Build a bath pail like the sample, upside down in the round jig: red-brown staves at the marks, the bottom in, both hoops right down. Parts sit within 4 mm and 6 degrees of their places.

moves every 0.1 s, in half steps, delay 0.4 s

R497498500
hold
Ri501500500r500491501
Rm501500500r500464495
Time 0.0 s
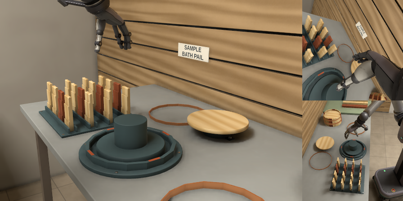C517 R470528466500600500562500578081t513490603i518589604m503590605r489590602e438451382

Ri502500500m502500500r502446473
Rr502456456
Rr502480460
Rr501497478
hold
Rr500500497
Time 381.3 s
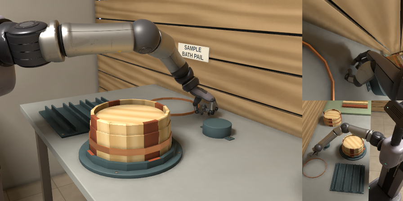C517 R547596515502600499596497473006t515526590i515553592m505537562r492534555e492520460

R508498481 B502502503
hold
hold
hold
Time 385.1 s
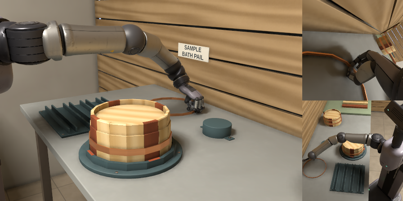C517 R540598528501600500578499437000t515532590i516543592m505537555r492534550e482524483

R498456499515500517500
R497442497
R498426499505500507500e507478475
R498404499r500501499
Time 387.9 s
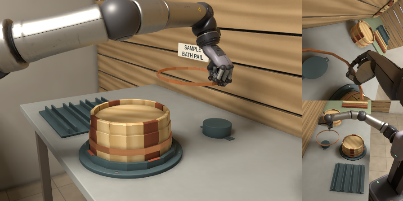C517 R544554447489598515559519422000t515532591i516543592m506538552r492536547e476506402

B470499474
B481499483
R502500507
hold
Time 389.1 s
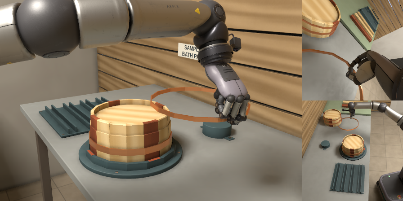C517 R534554388492598517545519413000t515532591i516543592m506538552r492536547e462506361

R467504566500478500500
R464506574500466500500
R463508575501458498500
R463508575501454498500
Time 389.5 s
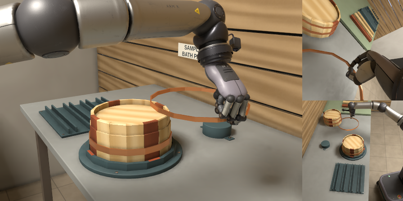C517 R533554390492598517546519413000t515532591i516543592m506538552r492536547e462506362

R463506575501452498500
R462506577500452500500
R462508577500452500500e501502511
R462508577500454500500
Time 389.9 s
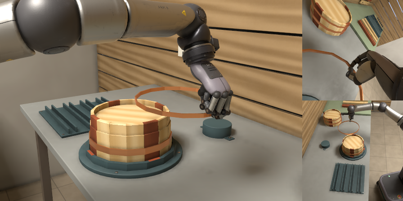C517 R528556403489598514562518424000t515532591i516543592m506538552r492536547e462505362

R463510575501454498500
R463510575501454498500
R463512575501452498500
R463512575501454498500
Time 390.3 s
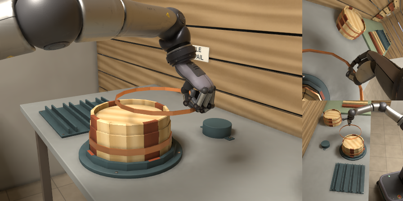C517 R521558416486599510582517445000t515532591i516543592m506538552r492536547e462504364

R466514568501462498500
R471516556500470500500
R480512535500482500500
R489506517
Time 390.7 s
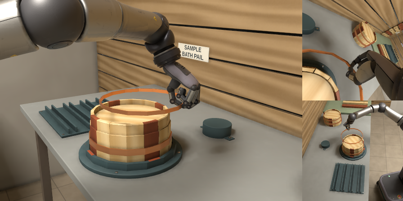C517 R515560429485599505594515470000t515532591i516543592m506538552r492536547e462504368

hold
hold
hold
R497506500502498501500e504512495
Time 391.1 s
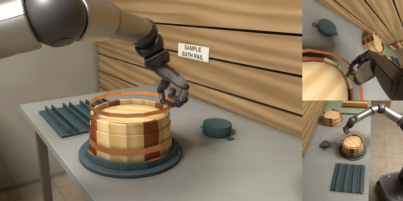C517 R511563438486599503598515486000t515532591i516543592m506538552r492536547e461504372

R497514500
R497514500502498501500
hold
hold
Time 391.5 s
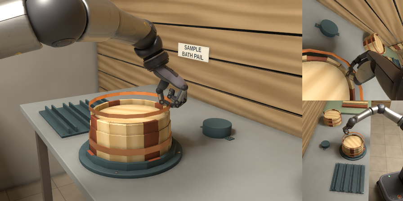C517 R511563439486599503598515487000t515532591i516543592m506538552r492536547e461504372

hold
hold
R497498500t504525478
R496500502501500498500
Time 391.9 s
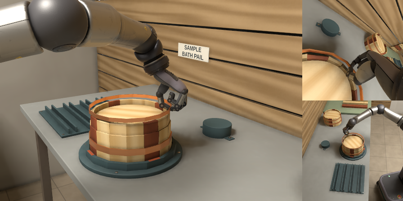C517 R511566439485599503598515488000t515532591i516543592m506538552r492536547e462506372

R496502502
R497502500
R497504500
R498504499
hold
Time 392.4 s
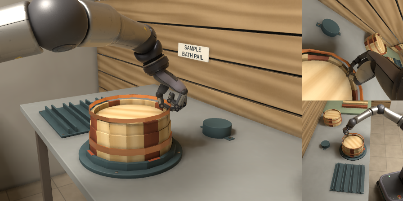C517 R510566439486599504598514488000t515532591i516543592m506538552r492536547e462506372

hold
hold
R497500500500500500500
R497502500
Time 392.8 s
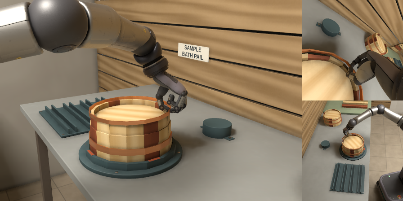C517 R511567439486599504598514488000t515532591i516543592m506538552r492536547e462506372

hold
hold
R496498499500500497500t502520485i504482486
Rt500508496i501493496
R498496499t500499500i500501500
